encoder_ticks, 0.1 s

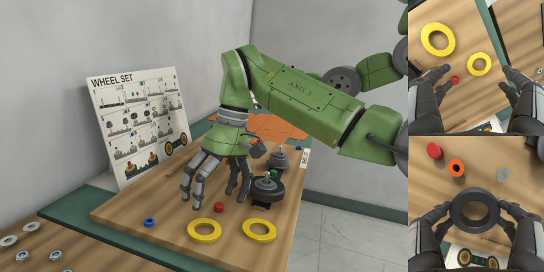R joints 12 -12 60 55 45 -127 -81, 494 -286 68, 1 0 -100, -41 91 -1, 85, tips 19 -53 147, 18 49 147, -18 48 147, -18 -52 147. L joints -16 -37 64 81 38 -134 -59, 404 153 93, 10 17 -98, 51 84 19, 95, tips 19 56 147, 18 -55 147, -18 -55 147, -18 56 147. Torso joints 737. Base. Camera 246 611 387, 36 -87 -33, -92 -39 4
2186,1911,2726,2668,2558,608,1122,85,19,-53,147,18,49,147,-18,48,147,-18,-52,147,1863,1631,2779,2971,2485,522,1379,95,19,56,147,18,-55,147,-18,-55,147,-18,56,147,737,0,0,2048

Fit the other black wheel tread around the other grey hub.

2152,1763,2819,2753,2601,545,1152,70,19,-44,148,18,32,146,-18,31,146,-18,-31,146,1868,1652,2722,2975,2427,591,1338,95,19,56,147,18,-56,147,-18,-55,147,-18,56,147,737,0,0,2048
